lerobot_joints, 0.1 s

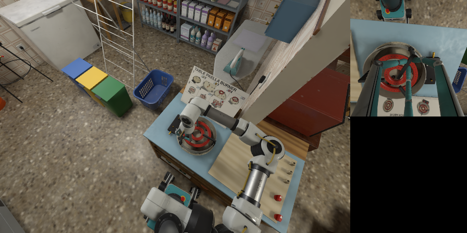R joints 98 10 -87 97 -86 92 -150, 415 124 936, 0 3 -100, 54 84 2, 15, tips 0 -10 199, 13 8 200, -14 7 199. Torso joints 292. Base. Camera 108 27 1798, 42 23 -88, 47 -88 0
{"j1.pos": 98.2, "j2.pos": 10.1, "j3.pos": -86.6, "j4.pos": 97.2, "j5.pos": -86.1, "j6.pos": 92.1, "j7.pos": -150.1, "grip.pos": 8, "thumb_x.pos": 0.0, "thumb_y.pos": -10.4, "thumb_z.pos": 198.6, "index_x.pos": 13.2, "index_y.pos": 7.8, "index_z.pos": 200.1, "middle_x.pos": -14.0, "middle_y.pos": 7.3, "middle_z.pos": 199.2, "t1.pos": 292.0, "forward.pos": 0.0, "left.pos": 0.0, "turn_left.pos": 0.0}

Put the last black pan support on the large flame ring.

{"j1.pos": 97.6, "j2.pos": 10.1, "j3.pos": -87.1, "j4.pos": 97.4, "j5.pos": -86.7, "j6.pos": 91.6, "j7.pos": -149.9, "grip.pos": 0, "thumb_x.pos": 0.0, "thumb_y.pos": 0.8, "thumb_z.pos": 194.8, "index_x.pos": 8.8, "index_y.pos": -1.4, "index_z.pos": 197.6, "middle_x.pos": -10.7, "middle_y.pos": -1.5, "middle_z.pos": 197.0, "t1.pos": 292.1, "forward.pos": 0.0, "left.pos": -0.1, "turn_left.pos": 0.0}
